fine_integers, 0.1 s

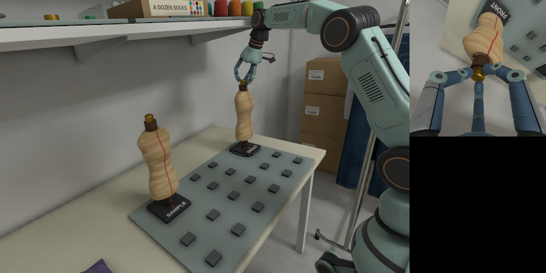R 596 -120 379, 38 5 -92, -19 98 -2, 24, tips 0 -18 145, 21 6 146, -17 12 146. Base. Camera -63 650 569, 72 -55 -41, -64 -76 -10
59619,-11992,37939,-2735,27337,239,2406,0,-1767,14458,2083,648,14605,-1651,1231,14568,0,0,0

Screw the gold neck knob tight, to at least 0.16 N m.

59789,-11954,37826,3845,27302,1577,647,0,-1637,14407,1167,784,14363,-1299,669,14355,-3,19,0
